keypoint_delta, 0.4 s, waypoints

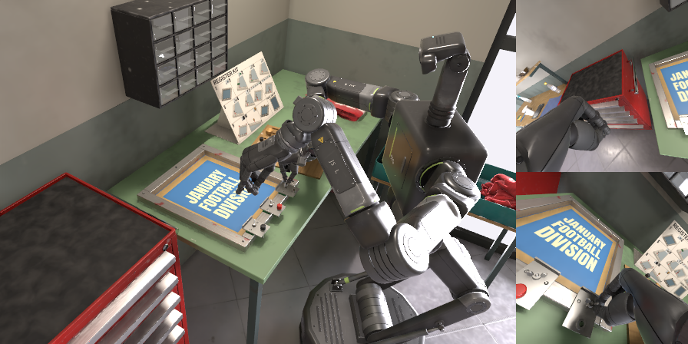R 149 902 1121, 0 100 0, -84 0 54, 0, tips 15 37 124, 17 50 125, 6 45 63, -10 43 56, -22 42 51. L 26 574 693, 0 100 0, 100 0 -2, 0, tips 13 -48 121, 21 -45 123, 5 -51 125, -12 -51 122, -28 -88 110. Base. Camera 975, 3 61 79, 100 -5 0

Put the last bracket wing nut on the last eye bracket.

R500506500t503511496i500497498m500500500r500500500l501499501 L500500500504500500495500500t508466477i498519489m500512493r500500500l500501501 B500500500
